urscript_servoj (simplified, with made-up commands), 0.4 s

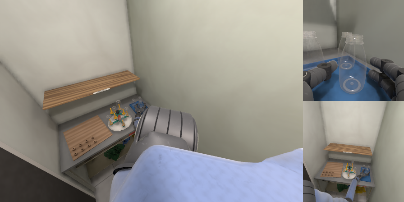R joints 4 23 39 54 34 0 113, 466 -1125 830, 19 -98 -10, -98 -19 -1, 69, tips 0 -47 177, 15 45 178, -15 45 178. Torso joints 931. Base. Head -77 38. Camera 73 -94 1759, 18 -76 -62, -97 -23 0
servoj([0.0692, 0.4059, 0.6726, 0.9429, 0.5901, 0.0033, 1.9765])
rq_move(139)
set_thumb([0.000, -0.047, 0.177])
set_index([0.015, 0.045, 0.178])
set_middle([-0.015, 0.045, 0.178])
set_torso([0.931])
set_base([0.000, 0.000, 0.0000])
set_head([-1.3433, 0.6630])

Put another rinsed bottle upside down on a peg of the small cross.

servoj([0.0697, 0.4074, 0.6732, 0.9420, 0.5889, 0.0027, 1.9764])
rq_move(166)
set_thumb([0.000, -0.038, 0.177])
set_index([0.015, 0.037, 0.178])
set_middle([-0.015, 0.037, 0.178])
set_head([-1.3423, 0.6627])
